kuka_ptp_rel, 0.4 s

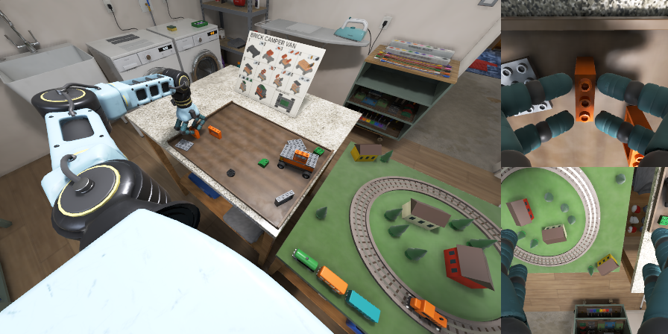R joints 132 6 -122 29 -48 115 110, 545 -165 1301, 0 0 -100, 0 100 0, 112, tips 19 -66 131, 19 66 131, -19 66 131, -19 -66 131. L joints 95 90 -107 76 -87 78 -14, 386 608 915, 0 0 -100, 100 0 0, 17, tips 19 17 109, 19 -17 109, -19 -17 109, -19 17 109. Torso joints 716. Base. Head 40 53. Camera 110 50 1408, 46 39 -80, 64 -76 0

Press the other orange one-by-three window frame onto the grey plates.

L: GRIP(7.2)
L: SET_thumb({thumb_x 0.0, thumb_y -5.1, thumb_z -1.1})
L: SET_index({index_x 0.0, index_y 3.6, index_z 1.3})
L: SET_middle({middle_x 0.0, middle_y 6.6, middle_z -0.1})
L: SET_ring({ring_x 0.0, ring_y -6.6, ring_z -0.1})
